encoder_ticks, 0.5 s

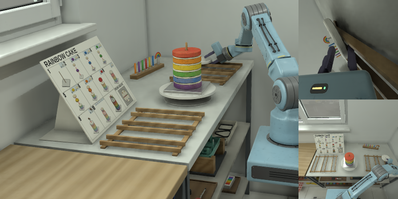R joints 59 52 -11 78 -74 -64 -11, 486 -573 19, 86 -8 -51, -50 6 -86, 33. Torso joints 337. Base. Camera -19 1576 570, 35 -88 -31, -94 -35 -5
2716,2637,1922,2938,1202,1320,1926,33,337,0,0,2048

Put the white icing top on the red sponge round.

2797,2648,2034,2977,1385,1236,1773,33,337,0,0,2048
